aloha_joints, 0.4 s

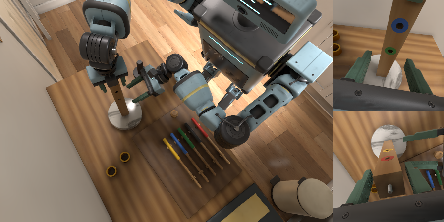R joints 154 16 -127 68 -47 89 147, 570 -160 298, -3 -4 -100, -94 34 1, 58. L joints 111 1 -89 105 -153 85 86, 515 -138 199, 82 -31 -48, -35 -94 0, 60. Torso joints 433. Base. Camera 692 192 925, -29 -24 -93, -73 68 5
[1.941, 0.026, -1.561, 1.841, -2.676, 1.482, 1.504, 0.54, 2.679, 0.287, -2.209, 1.187, -0.824, 1.553, 2.572, 0.53, 0.433, 0.000, 0.000, 0.000]

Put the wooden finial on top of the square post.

[1.931, 0.131, -1.552, 1.988, -2.562, 1.491, 1.462, 0.54, 2.597, 0.353, -2.032, 1.220, -0.984, 1.596, 1.855, 0.53, 0.435, 0.000, 0.000, 0.000]
